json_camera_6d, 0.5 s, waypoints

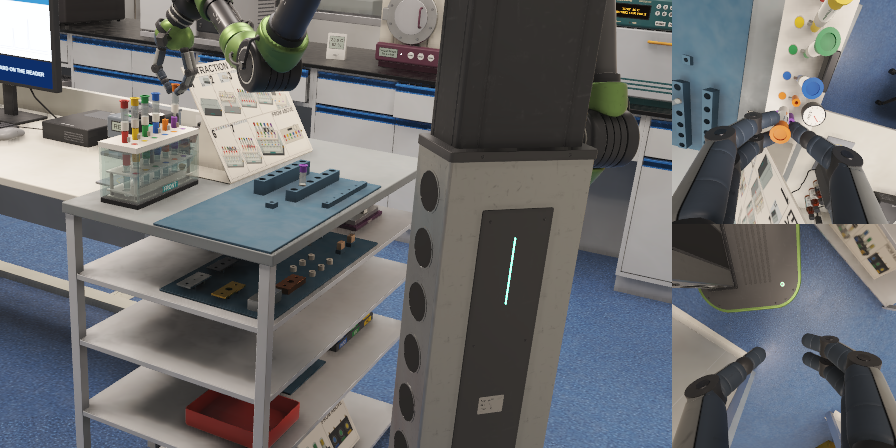R 361 195 1696, -6 94 33, -32 -33 89, 39, tips 0 -29 145, 12 28 147, -12 28 147. L -367 -311 1828, -6 94 33, -96 -14 23, 7, tips 0 12 145, 12 -13 146, -12 -11 147. Base. Camera 1435, 7 -94 -33
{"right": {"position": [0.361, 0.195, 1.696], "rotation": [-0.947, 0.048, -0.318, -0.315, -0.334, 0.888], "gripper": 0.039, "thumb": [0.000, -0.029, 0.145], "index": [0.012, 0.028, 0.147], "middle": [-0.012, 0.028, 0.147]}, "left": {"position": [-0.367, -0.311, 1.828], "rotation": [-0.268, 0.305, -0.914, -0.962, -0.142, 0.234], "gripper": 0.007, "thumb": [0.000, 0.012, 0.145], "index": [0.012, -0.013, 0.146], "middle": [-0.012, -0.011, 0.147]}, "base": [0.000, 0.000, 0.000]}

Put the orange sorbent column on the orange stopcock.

{"right": {"position": [0.361, 0.195, 1.696], "rotation": [-0.947, 0.049, -0.318, -0.315, -0.334, 0.888], "gripper": 0.040, "thumb": [0.000, -0.029, 0.146], "index": [0.012, 0.028, 0.147], "middle": [-0.012, 0.028, 0.147]}, "left": {"position": [-0.389, -0.313, 1.821], "rotation": [-0.266, 0.307, -0.914, -0.962, -0.151, 0.229], "gripper": 0.000, "thumb": [0.000, 0.009, 0.144], "index": [0.012, -0.011, 0.146], "middle": [-0.012, -0.008, 0.146]}, "base": [0.000, 0.000, 0.000]}
